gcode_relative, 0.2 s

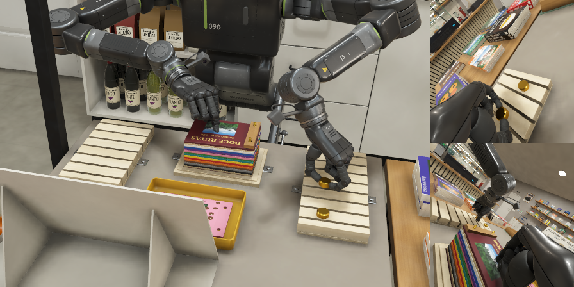R 500 61 884, 36 43 -83, 53 64 56, 0, tips 21 44 80, 17 46 124, 6 43 74, -10 40 66, -23 39 60. L 588 326 836, 0 0 -100, -47 -88 0, 10, tips 17 -29 106, 18 -64 108, 6 -45 63, -10 -41 57, -22 -42 51. Camera 1548 303 1531, -82 -19 -54, -24 97 2

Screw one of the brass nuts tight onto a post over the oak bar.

T1 G91 G1 X0.1 Y-0.4 Z0.0
T2 G91 G1 X-7.5 Y-27.9 Z31.0 A0.0 B0.0 C0.0 S0.0
T2 M100 (middle) 0.0 -0.8 -0.9
